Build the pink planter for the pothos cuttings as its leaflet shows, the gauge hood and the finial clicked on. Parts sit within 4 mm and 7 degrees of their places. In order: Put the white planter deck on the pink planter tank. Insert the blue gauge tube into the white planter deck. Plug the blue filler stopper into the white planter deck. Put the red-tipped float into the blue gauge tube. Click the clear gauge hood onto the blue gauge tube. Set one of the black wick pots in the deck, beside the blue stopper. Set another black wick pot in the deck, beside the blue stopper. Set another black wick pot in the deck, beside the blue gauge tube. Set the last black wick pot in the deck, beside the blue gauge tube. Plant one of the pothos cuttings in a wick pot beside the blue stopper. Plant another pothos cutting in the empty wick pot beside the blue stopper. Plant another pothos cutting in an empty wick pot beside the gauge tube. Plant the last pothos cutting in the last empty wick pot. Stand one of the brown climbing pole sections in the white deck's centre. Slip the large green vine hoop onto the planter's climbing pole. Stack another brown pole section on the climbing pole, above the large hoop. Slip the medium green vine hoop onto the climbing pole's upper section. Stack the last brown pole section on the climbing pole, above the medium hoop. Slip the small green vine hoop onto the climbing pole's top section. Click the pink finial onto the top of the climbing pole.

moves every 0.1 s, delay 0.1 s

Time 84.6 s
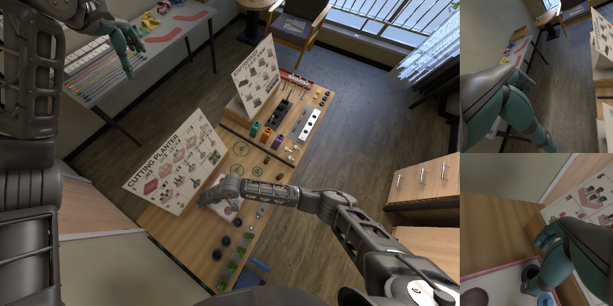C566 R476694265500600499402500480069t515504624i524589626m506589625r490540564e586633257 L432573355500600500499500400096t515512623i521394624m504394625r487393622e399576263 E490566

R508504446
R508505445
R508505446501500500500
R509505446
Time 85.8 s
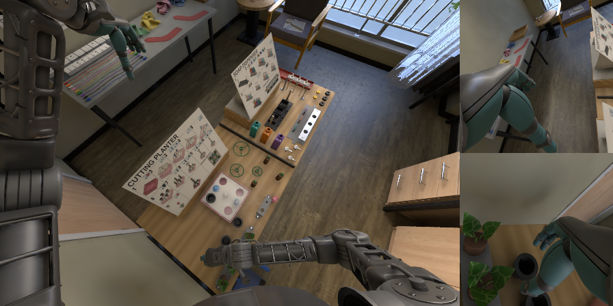C566 R483704213500600500402500480069t515504624i524589626m506589625r490540566e595641229 L432573355500600500499500400096t515512623i521394624m504394625r487393622e399576263 E490566

R500500500
hold
R500502501t500505500i500496500m500495500
R500508500501500500500
R500514499t500505500i500496500m500495500
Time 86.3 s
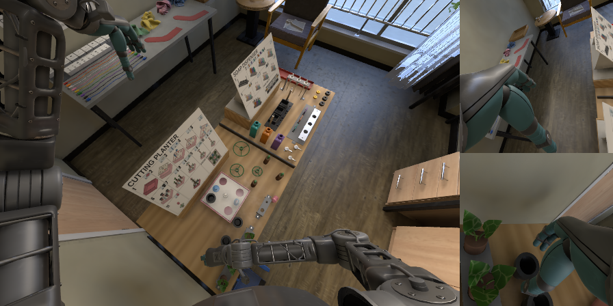C566 R483705213500600500402500480064t515507624i524587626m506586625r490540566e595641229 L432573355500600500499500400096t515512623i521394624m504394625r487393622e399576263 E490566

R500514499t500505500i500495500m500495500
R500510500i500495500m500495500
R500506500t500504500i500495500m500495500
Rt500504500i500495500m500495500
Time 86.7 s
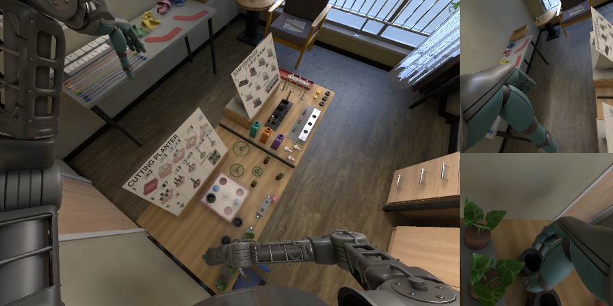C566 R483711213500600501402500480052t515513624i524580626m506579625r490540566e594642228 L432573355500600500499500400096t515512623i521394624m504394625r487393622e399576263 E490566

Rt500504500i500495500m500495500
Rt500504500i500495500m500495500
Rt499500500i500499500m500499500
Rt500507499i499497499m500498499
Rt501514498i499495499m500495498r500500497
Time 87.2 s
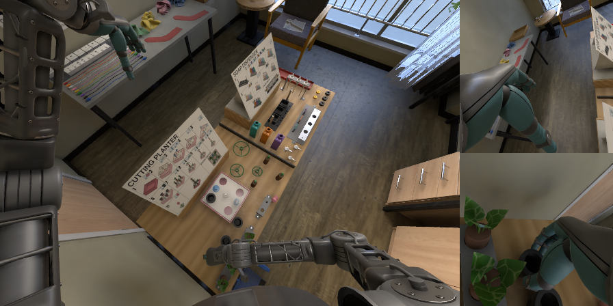C566 R483711213500600501402500480047t515514625i524577626m506576626r490540566e594642228 L432573355500600500499500400096t515512623i521394624m504394625r487393622e399576263 E490566

R500498500t502519497i499492499m500492498
R500489500t501517497m500492498r500500497
R500479501t501517497i499490499m500490498r500500497
R500469501e504498506
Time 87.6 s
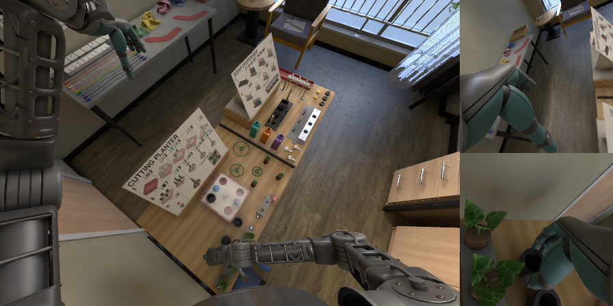C566 R483707213500600500402500480044t515517624i524576625m506575625r490540562e595641228 L432573355500600500499500400096t515512623i521394624m504394625r487393622e399576263 E490566

R500464503r500500497
R501466512
R501473523500500499500t501517497r500501497
R502480535
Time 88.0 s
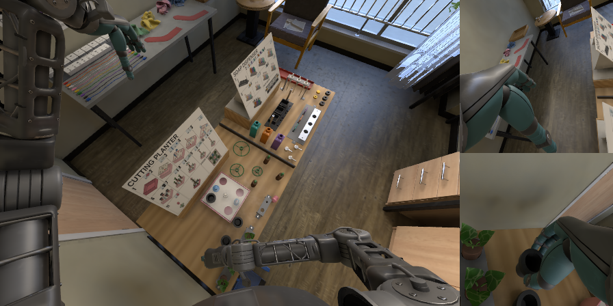C566 R484693217500600501402500480043t515516624i524576626m506574625r490540559e597639234 L432573355500600500499500400096t515512623i521394624m504394625r487393622e399575263 E490566

R502485545
R503490551r500501499
R503494553
R503496552
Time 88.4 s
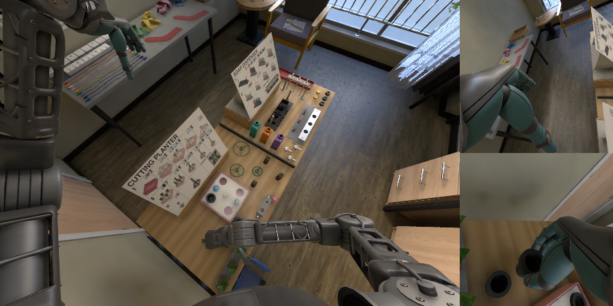C566 R485688234500600501402501480043t515517624i524576626m506574625r490541557e598636243 L432573355500600500499500400096t515512623i521394624m504394625r487393622e399575263 E490566

R503496552r500501499
R503496553
R503496553
R503496553
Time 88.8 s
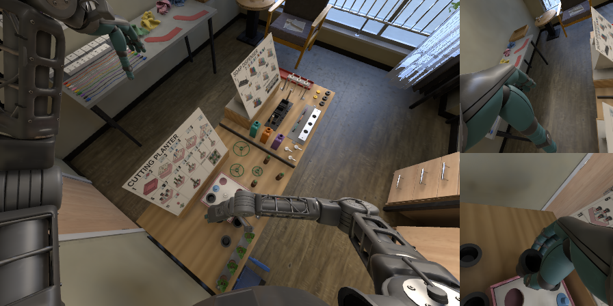C566 R486686260501600500402501480043t515517624i524576626m506574625r490543556e598629256 L432573355500600500499500400096t515512623i521394624m504394625r487393622e399575263 E490566

R503496552500501500500
R502496552
R502498551
R503502549
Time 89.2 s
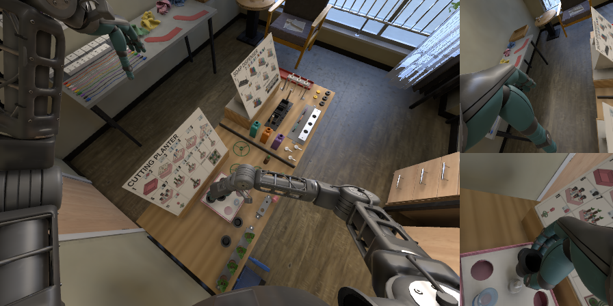C566 R488684280501600500402501480043t515517624i524576626m506574625r490543556e596626262 L432573355500600500499500400096t515512623i521394624m504394625r487393622e399575263 E490566

R503506544
R502514530
R501520516
R500522505
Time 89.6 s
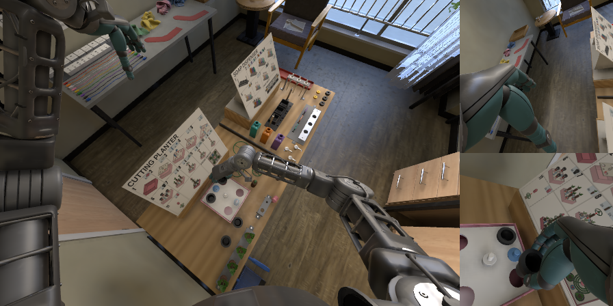C566 R489688298501600500402501480043t515517624i524576626m506574625r490543556e591624267 L432573355500600500499500400096t515512623i521394624m504394625r487393622e399575263 E490566

R500520501
R500512500
hold
hold
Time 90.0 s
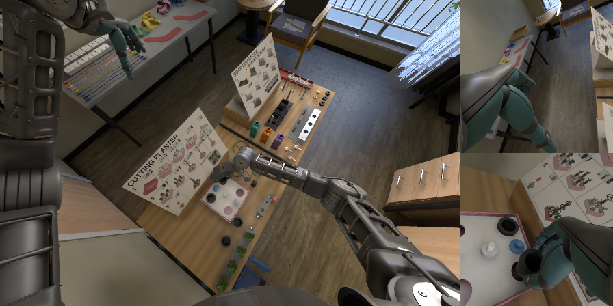C566 R489695300501600500402501480043t515517624i524576626m506574625r490543556e588626266 L432573355500600500499500400096t515512623i521394624m504394625r487393622e399575263 E490566

hold
R501502500500500501500
R501505500
R501509501500500501500
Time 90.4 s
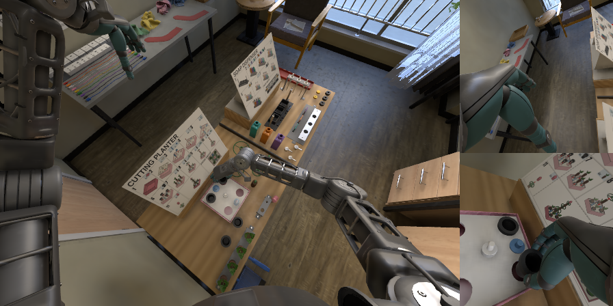C566 R489697300500600500402500480043t515517624i524576626m506574625r490543556e588626266 L432573355500600500499500400096t515512623i521394624m504394625r487393622e399575263 E490566

R500512500
R500515500
R500515499
R499513500
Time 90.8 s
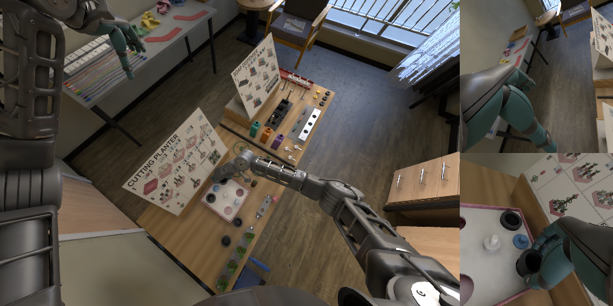C566 R489702300499600500402499480043t515517624i524576626m506574625r490543556e586628265 L432573355500600500499500400096t515512623i521394624m504394625r487393622e399575263 E490566

R500510500
R500507500
R500504500t502517497
R500502500
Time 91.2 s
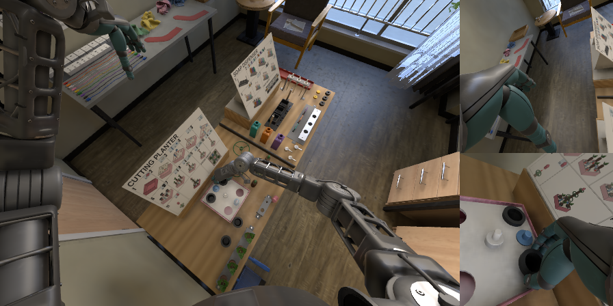C566 R489706300499600500402499480043t515517624i524576626m506574625r490543556e585629264 L432573355500600500499500400096t515512623i521394624m504394625r487393622e399575263 E490566

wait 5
R500501499
hold
hold
R500500499t501509499i500495499m500496499
R500498500t500501500i500500501m500499500
R500491500t500498500i500502500m500502500
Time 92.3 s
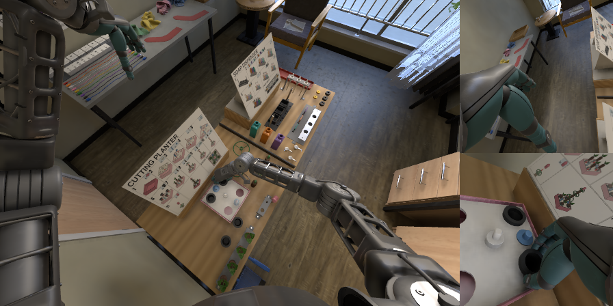C566 R489706299499600500402499480044t515516624i524576626m506574625r490543556e585629264 L432573355500600500499500400096t515512623i521394624m504394625r487393622e399575263 E490566

R500482500t500496500i500504500m500504500
R500477499t500491500i500511499m500512500r500499502
R499476497t500489500i500512500m500513500r500499505
R495482487t500493500i500508500m500509500r500499506e507495502
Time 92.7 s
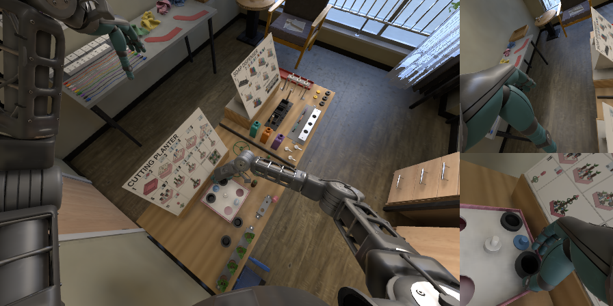C566 R489698299499600500402499480060t515509624i524584626m506584626r490542557e589627265 L432573355500600500499500400096t515512623i521394624m504394625r487393622e399575263 E490566

R492490475t500498500r500499506
R488495463r500499505
R486497455
R486498452r500500502
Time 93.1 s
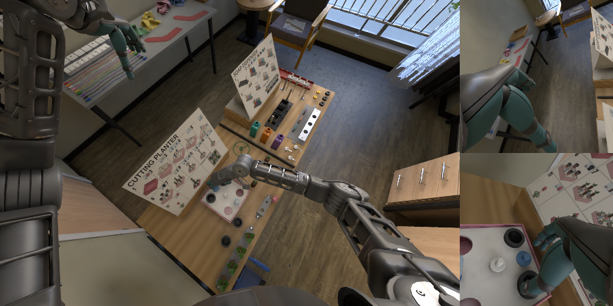C566 R485694287499600500402500480069t515504624i524589626m506589626r490541564e590628262 L432573355500600500499500400096t515512623i521394624m504394625r487393622e399576263 E490566

R488499450r500500501
R492500449
R498500448
R506500449
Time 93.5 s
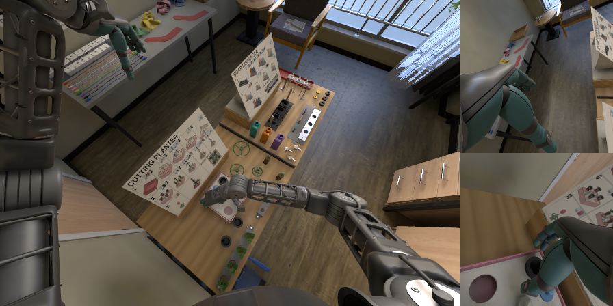C566 R481693268499600501402499480069t515505624i524589626m506589626r490540566e591632257 L432573355500600500499500400096t515512623i521394624m504394625r487393622e399576263 E490566

R512500450499499499500
R517500451
R520501453
R521504455
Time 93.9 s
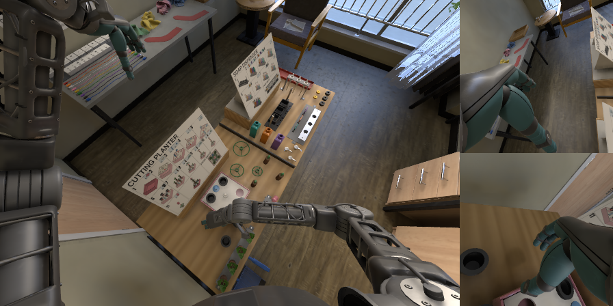C566 R486693243500600500402500480069t515505624i524589626m506589626r490540566e600634244 L432573355500600500499500400096t515512623i521394624m504394625r487393622e399575263 E490566

R520509459
R514515471
R508520483
R503523494
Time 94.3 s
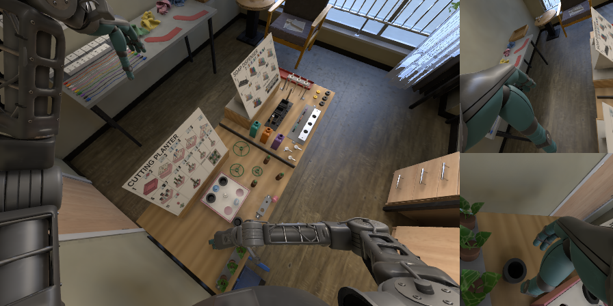C566 R493698228500600500402500480069t515505624i524589626m506589626r490540566e605634236 L432573355500600500499500400096t515512623i521394624m504394625r487393622e399576263 E490566

R501522499
R500514500
hold
hold
